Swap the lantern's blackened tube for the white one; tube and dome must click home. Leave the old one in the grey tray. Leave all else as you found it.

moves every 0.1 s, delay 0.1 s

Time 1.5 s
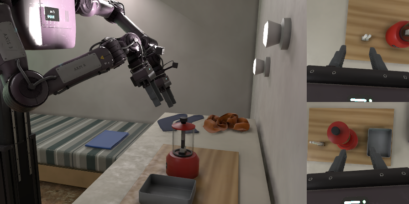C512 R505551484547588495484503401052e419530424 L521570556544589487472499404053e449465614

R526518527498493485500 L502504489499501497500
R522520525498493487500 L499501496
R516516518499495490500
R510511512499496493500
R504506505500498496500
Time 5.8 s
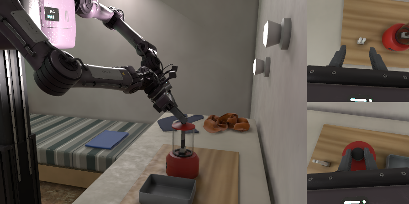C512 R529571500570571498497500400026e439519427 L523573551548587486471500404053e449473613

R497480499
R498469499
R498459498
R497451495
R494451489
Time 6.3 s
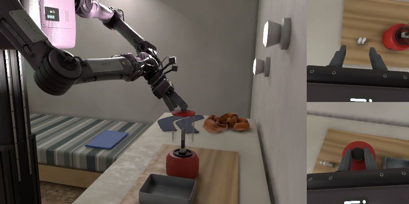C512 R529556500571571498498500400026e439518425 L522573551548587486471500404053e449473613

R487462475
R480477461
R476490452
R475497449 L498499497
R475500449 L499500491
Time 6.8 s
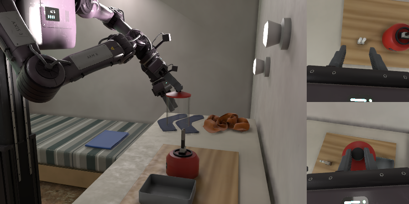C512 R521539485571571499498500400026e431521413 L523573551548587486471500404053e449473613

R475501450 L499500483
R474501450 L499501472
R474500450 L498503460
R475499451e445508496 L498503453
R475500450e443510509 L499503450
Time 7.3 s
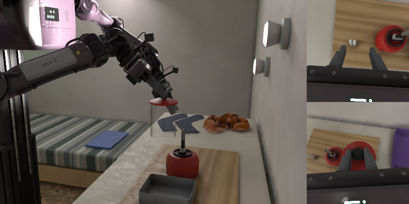C512 R509539460571571499498500400026e404526400 L523573541548587485471500404053e449487609

R475500450e443512525 L500503449
R476499451e449513543 L499503450
R477499452e463513557 L499502453
R478500456e483511560 L498503458
R482501467e499508546 L498502468
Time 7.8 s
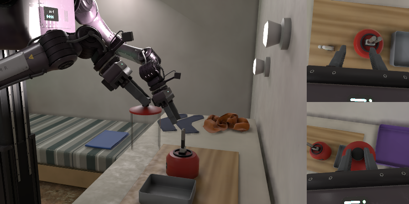C512 R495539431571570499498500400026e375532418 L522576511548587486471500404053e454509593

R488501478e507505528 L499501479
R495499490e508503513 L500500490
hold
R499499500
hold
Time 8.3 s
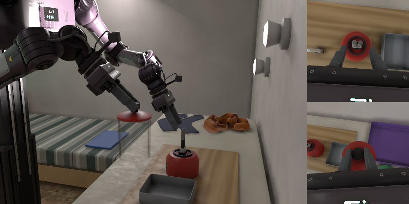C512 R489539420571571498497500400026e375534432 L522576501548587486471500404053e456515585

hold
hold
L501505499
L504510499
L507513498
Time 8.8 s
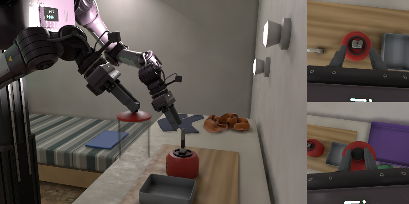C512 R489539420571571498497500400026e375534432 L522577501548587486471500404053e456515585

L508514498
L508515497
L507515498
L506512498
L504510498
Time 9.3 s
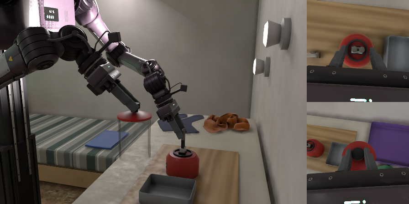C512 R489539420571571498497500400026e375534432 L527585500548587486471500404053e458516582

L502505499
L500501500500500499500
hold
hold
L499499500500500500460
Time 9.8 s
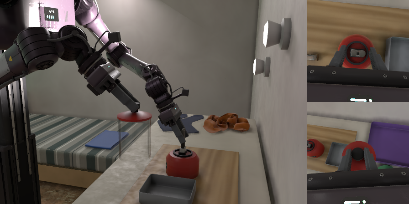C512 R489539420571571498497500400026e375534432 L529589499548586486471500404053e459516581

L499499500500500500460
L499499500500500500460
hold
L499499500500500500460
L499499500500500500472
R499499500 L499499500
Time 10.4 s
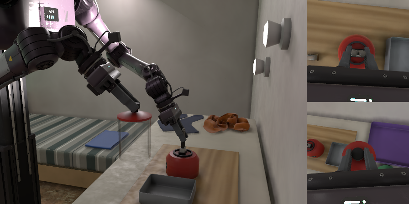C512 R489539420571571498497500400026e375534432 L529589499548587486471500404027e459516581

hold
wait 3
L499492500
L499486500
L498482500
L498484500e503498501
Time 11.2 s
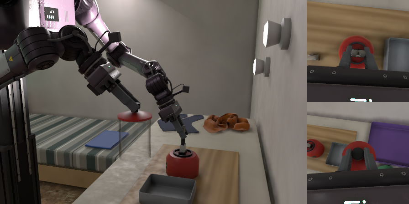C512 R490539420571571498497500400026e375534432 L529585499548587486471500404026e459516581

L499491500
L500496500
hold
hold
L495500492
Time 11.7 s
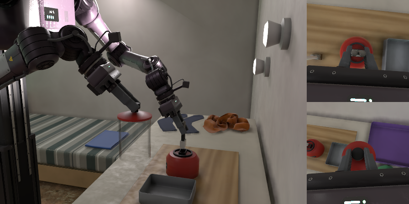C512 R490539420571571498497500400026e375535432 L529582499548587486471500404026e459515581

L492500482
L488499469
L484499459
L482499453
L482499451
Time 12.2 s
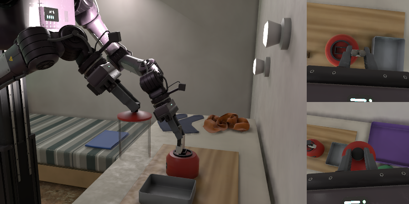C512 R489539420571571498497500400026e375535432 L523582484548587486471500404026e460520573

L481500451
L482504453e512503463
L484515461
L488527470
L492535481
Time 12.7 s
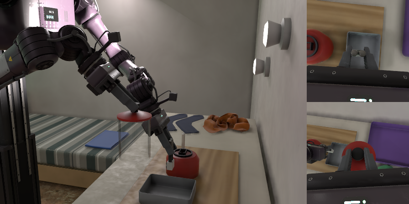C512 R489539420571571498497500400026e375535432 L514587460548587486471501404026e465523554

L495538490
L496535496
L498527499
L499518501
L499511501
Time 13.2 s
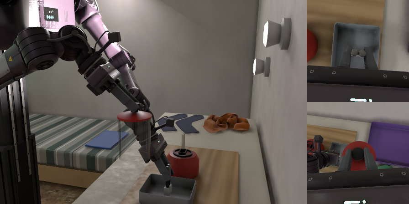C512 R489539420571571498497500400026e375535432 L513605455548587486471500404026e467523544

hold
hold
hold
L499500501500500500526
hold
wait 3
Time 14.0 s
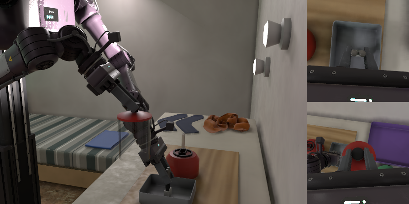C512 R489539420571571498497500400026e375535432 L513606455548586486471500404026e466523543

hold
hold
hold
L499498501
L495492502
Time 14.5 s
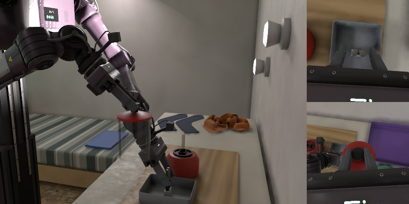C512 R489539420571571498497500400026e375535432 L513607455548587486471500404052e466523543

L491485504
L487477506e501498514
L485472509
L492476522
L500484537
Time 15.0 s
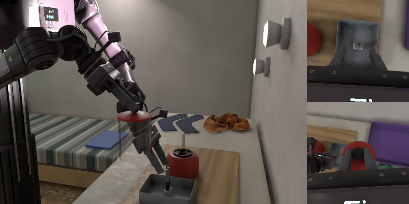C512 R489539420571571498497500400026e375534432 L508597457548586486471500404052e466523550

L507491547
L510495550e496489541
L512497550e497486539
L513497549
L511498549
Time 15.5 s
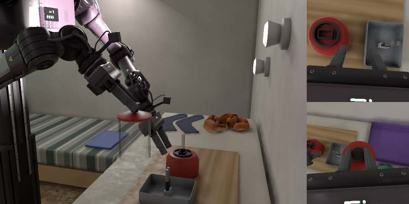C512 R489539420571571498497500400026e375534432 L512592483548586486471500404052e464518572

L511499549
L511501549
L512501549e496477529
L512502549e496476526
L512502549e495476524
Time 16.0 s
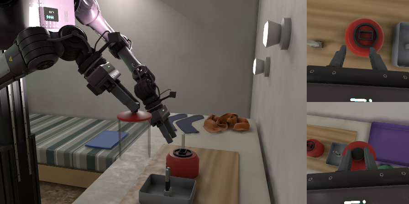C512 R489539420571571498497500400026e375535432 L519592511548586486471500404052e460507591

L511504549
L511505548
L510504545
L509503541
L506502530
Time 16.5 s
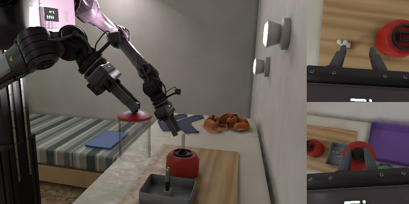C512 R489539420571571498497500400026e376535432 L526595537548587486471500404052e456495602

L504501519
L501500509
hold
hold
hold
L503507498
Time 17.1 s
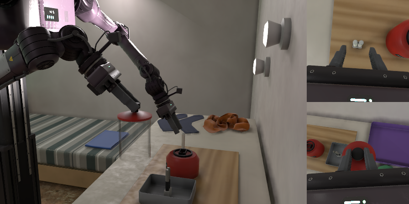C512 R490539420571571498497500400026e376535432 L528595544548587486471500404052e455491605

L507514497500501500500
L509518496500502500500
L511519496500502500500
L510517496
L507514497500501500500
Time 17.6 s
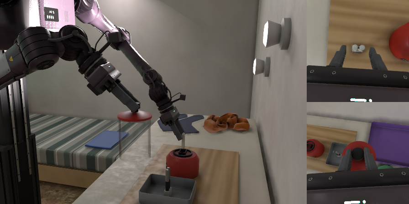C512 R490539420571571498497500400026e376535432 L532603543547587485469500405052e457498600

L503507498
hold
hold
L499499500
L499499500500500499460
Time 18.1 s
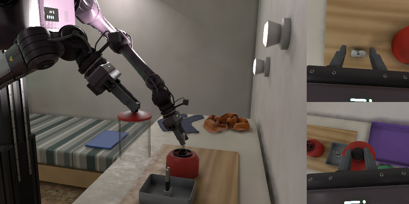C512 R489539420571571498497500400026e375535432 L534607542547587484468500405052e458501597

L499499499500500499460
L499499499500500500460
hold
L499499500500500500460
L499499500500500500471
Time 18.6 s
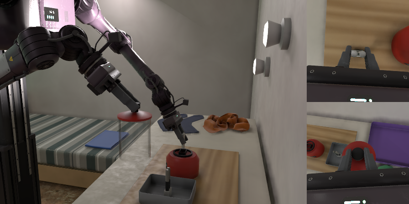C512 R490539420571571498497500400026e376535432 L534607542547587484468500405026e457501597

hold
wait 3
L499493500
L499485500
L499477499e502486508
L498472497e503483509
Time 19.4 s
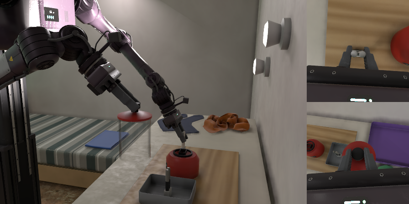C512 R490539420571571498497500400026e376535432 L534604542547587484468500405026e457500599

L497466489
L496464478500501500500
L496467467500502500500
L494473458
L494477454501501500500
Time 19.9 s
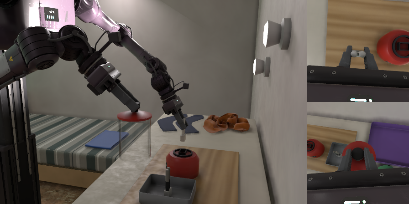C512 R489539420571571498497500400026e375535432 L533587534547587483467500406026e459493602

L494482453501501500500
L494487452500501500500
L493493452
L494500458e513518472
L495506467
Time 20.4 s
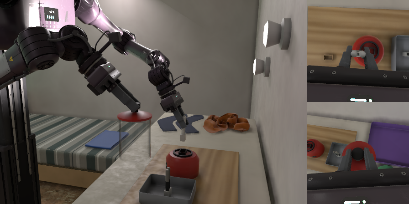C512 R490539420571571498497500400026e375535432 L531579510547587483465500406026e465503590

L497510482
L498512495
L499507501
L498502501
hold
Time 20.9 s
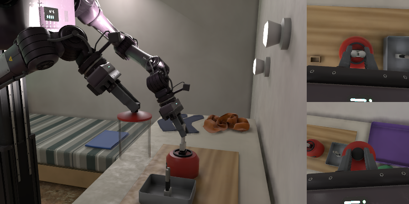C512 R489539420571571498497500400026e375534432 L529584499547587483465500406026e467508583

L499499500
hold
L500500500500500499500
L499502501
L499503501
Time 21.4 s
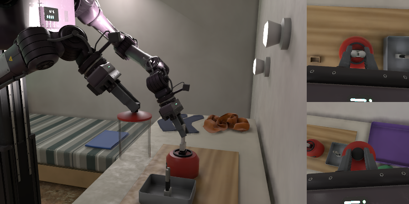C512 R489539420571571498497500400026e375534432 L529584499547587483465500406026e467508583

L499504500500499500500
L498505499
L498505500
L499505500
L499505500
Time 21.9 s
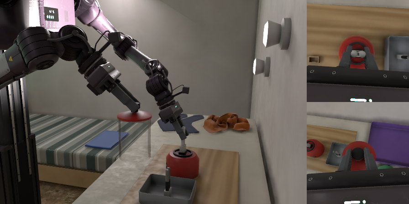C512 R489539420571571498497500400026e375534432 L529587499548586483466500406026e467508583

L499505500
L499505500
L499507500
L499510500
L499512500
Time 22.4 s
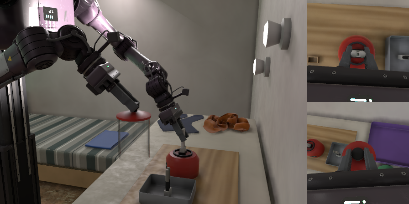C512 R489539420571571498497500400026e375534431 L529588499548586483466500406026e467509582

L500500500500500500500
hold
hold
hold
hold
